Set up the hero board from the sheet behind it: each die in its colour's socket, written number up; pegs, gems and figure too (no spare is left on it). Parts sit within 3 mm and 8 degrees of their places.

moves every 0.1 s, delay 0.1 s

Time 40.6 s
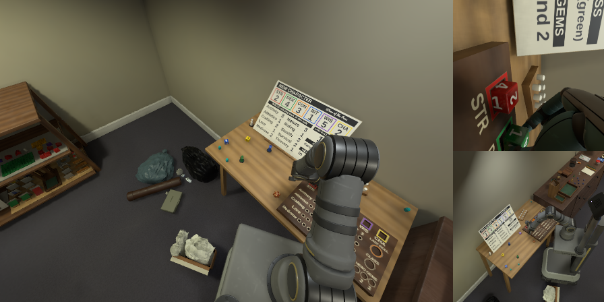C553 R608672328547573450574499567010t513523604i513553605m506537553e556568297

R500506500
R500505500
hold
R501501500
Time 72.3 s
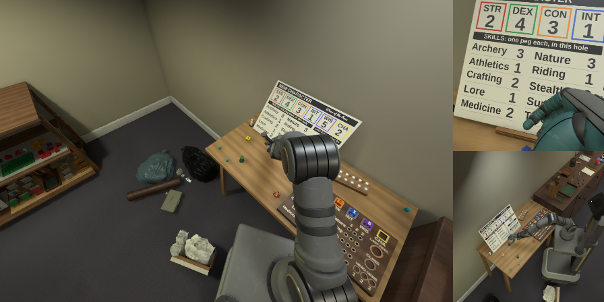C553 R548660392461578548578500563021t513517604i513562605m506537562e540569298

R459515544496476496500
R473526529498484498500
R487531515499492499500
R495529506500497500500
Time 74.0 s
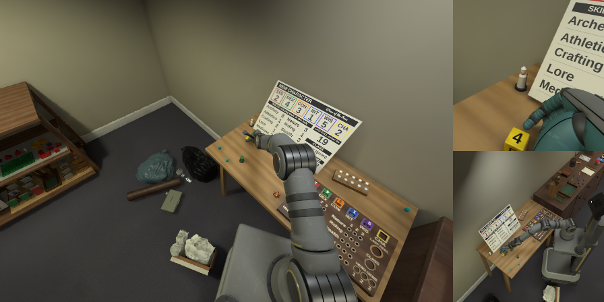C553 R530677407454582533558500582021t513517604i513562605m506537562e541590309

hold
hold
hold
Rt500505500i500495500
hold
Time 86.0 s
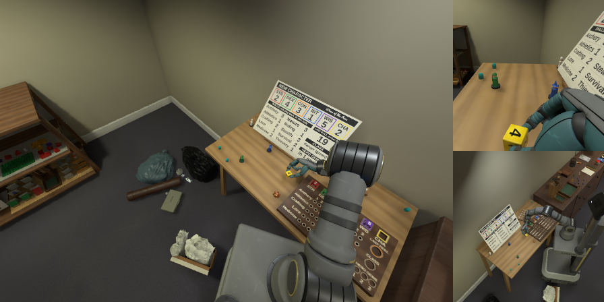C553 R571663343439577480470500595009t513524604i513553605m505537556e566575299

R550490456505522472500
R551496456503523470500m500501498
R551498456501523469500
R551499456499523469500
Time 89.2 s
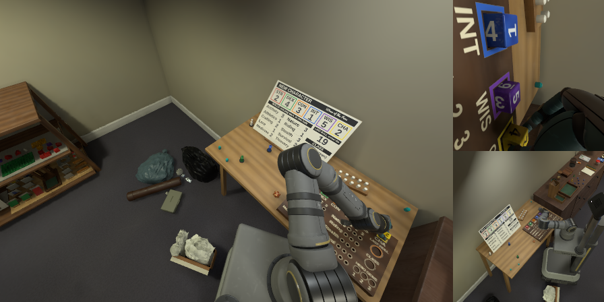C553 R647672284549571450573497568010t514524604i513553605m505538553e546592310

R501505500
hold
hold
hold
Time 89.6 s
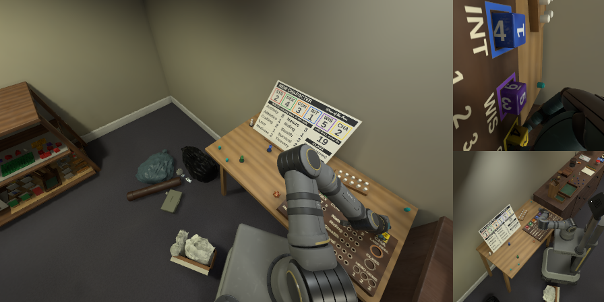C553 R647674284550571450573497568010t514524604i513553605m505538553e547594311

Rt501508498i501492498
Rt500503499i500497499
Rt500499500i500501500
Rt500499500i500501500
R500500500t500498500i500502500
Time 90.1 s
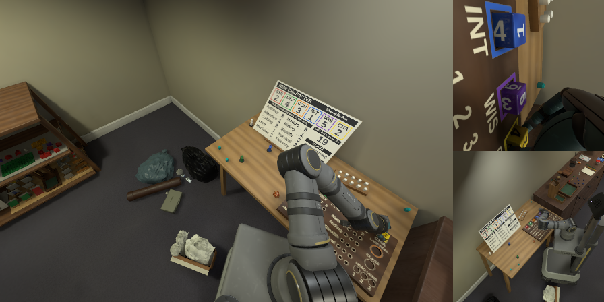C553 R647674284550571450573497568012t514522604i513555605m505538553e547594311

Rt500498500i500502500
Rt500494500i500506500m500500501
Rt500495500m500499505
hold
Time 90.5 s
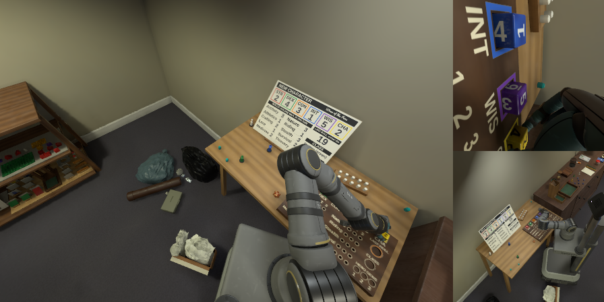C553 R647674284550571450573497568019t514518604i513560605m505538554e547594311

Rt499499500m500500505
R500499500m500500505
R500493500
R500484501i500501500m500499503
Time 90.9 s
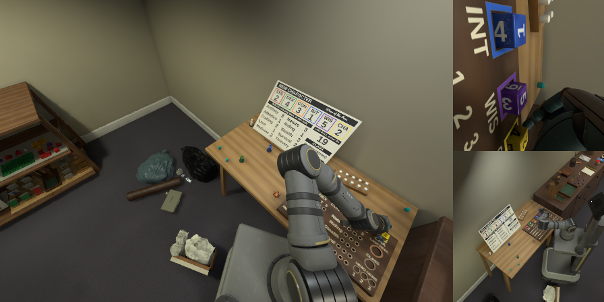C553 R647673284550571450573497568020t513517604i513561605m505537560e547593311

R497471503
R491462505500501500500m500500501
R473464513500503500500
R454473521501506501500
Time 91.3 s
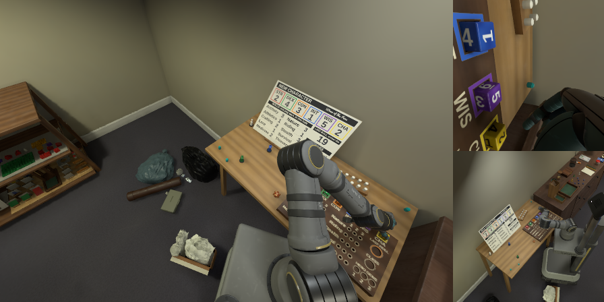C553 R644663286549571450574497568020t513517604i513562605m505537562e542583307

R438485529500508501500
R429493533500509502500
R426497534500509501500
R425498534500509501500
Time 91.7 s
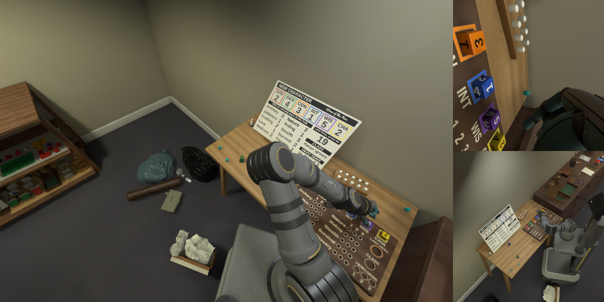C553 R623659296544572446579498561021t513517604i513562605m505537562e518581299

R426499534500509501500e442507460
R426499535501509502500e453505460
R426499535501509502500e463504463
R425499535501509502500e471506468
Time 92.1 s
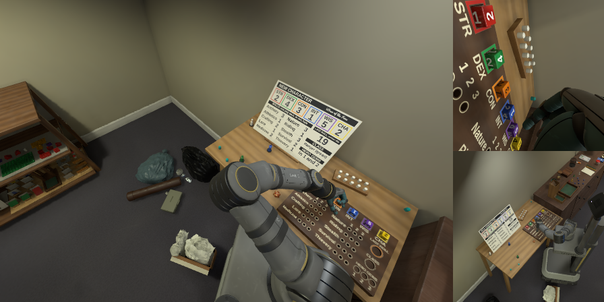C553 R599658307537573443585498553021t513517604i513562605m505537562e501583286

R426499535500509501500
R427499535500509501500
R431499533500509501500
R437500530500508502500
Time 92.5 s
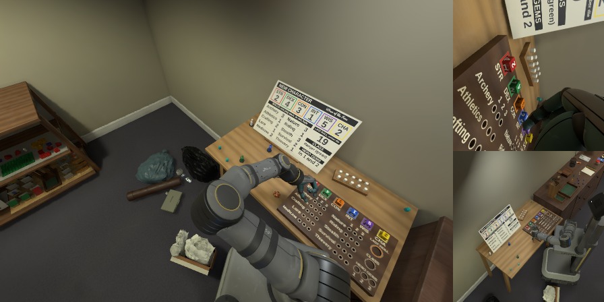C553 R575658317531574440589499545021t513517604i513562605m505537562e494585278

R448500525500507502500
R458500520500506501500
R468500515
R476500512500503501500
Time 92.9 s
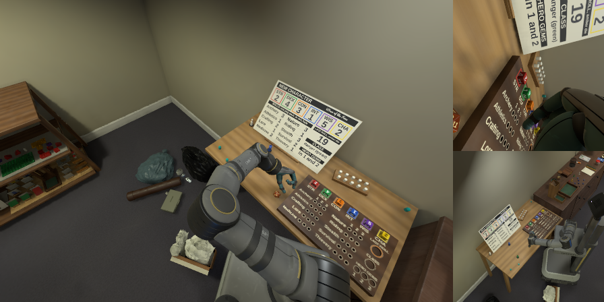C553 R559658324526574438592499538021t513517604i513562605m505537562e493587278

R485500508
hold
R499500501500501500500
hold
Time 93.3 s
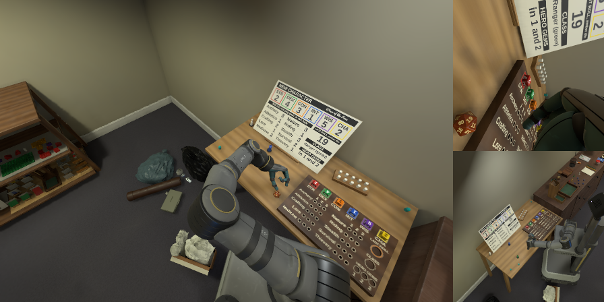C553 R555658326525574438593500537021t513517604i513562605m505537562e493588278

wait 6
Rt500499500i500501500m500500501
Rt500493501i501508501m499501510
Rt500484501i503515501m499509527
Rt500477499i504522499m499533539
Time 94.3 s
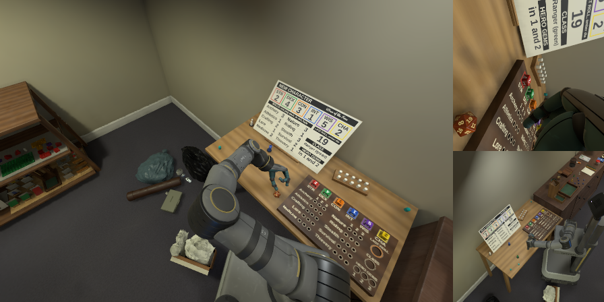C553 R555658326525574438593500537031t513510605i514570606m504537574e493588278

Rt500479498i505518498m500550532
Ri504512498m501538516
Rm501525503
Rm501511499
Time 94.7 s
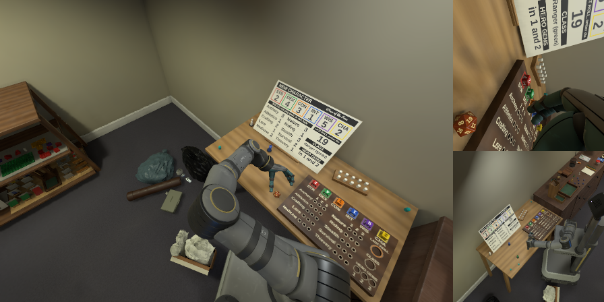C553 R555658326525574438593500537081t512490603i519589604m505583606e493588278

hold
Rt500505501i500499500m500499499
R499500504t500511501i500493501m500492500
R497501509500499500500t500515501i500488501m500487500
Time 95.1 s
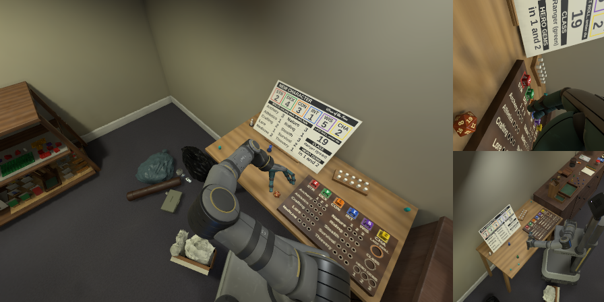C553 R555658327525574438593500537080t513494604i519586605m505586605e493588278

R495509514500498500500t500513500i501486500m500487500
R494519515t500511500i501488500m500488500
R495528512500498501500t500505500i500489500m500488500
R497532507t500507500i500495500m500495500
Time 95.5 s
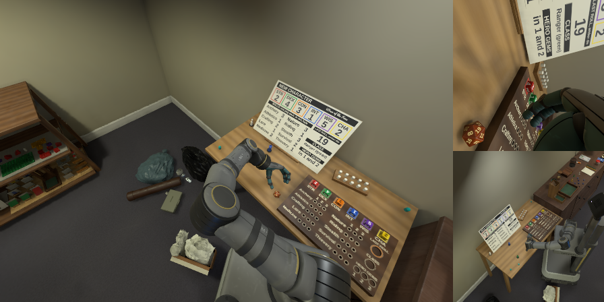C553 R553663331526574438592500538049t513509605i520570605m505570605e493592282

R499528503i500495500m500495500
R500522501i500499500m500499500
R501514501t500499500i500499500
Rt500501500i500499500m500499500
